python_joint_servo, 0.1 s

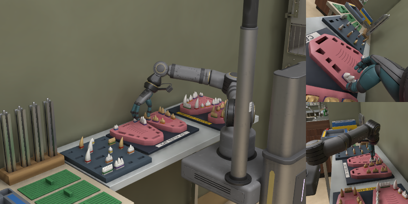R joints 56 85 98 93 -62 71 -45, 507 62 873, 2 -4 -100, 19 98 -4, 42, tips 13 11 104, 17 66 105, 3 66 105. Torso joints 474. Base. Camera -822 1307 1605, 67 -66 -34, -70 -71 0
arm.servo_j([0.985, 1.490, 1.707, 1.632, -1.089, 1.233, -0.778])
arm.gripper.move(0.042)
arm.move_thumb(0.013, 0.011, 0.104)
arm.move_index(0.017, 0.066, 0.105)
arm.move_middle(0.003, 0.066, 0.105)
torso.move(0.474)
base.move(0.000, 0.000, 0.000)

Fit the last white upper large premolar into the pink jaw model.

arm.servo_j([1.007, 1.432, 1.726, 1.739, -1.110, 1.156, -0.571])
arm.gripper.move(0.043)
arm.move_index(0.017, 0.067, 0.105)
arm.move_middle(0.003, 0.067, 0.105)
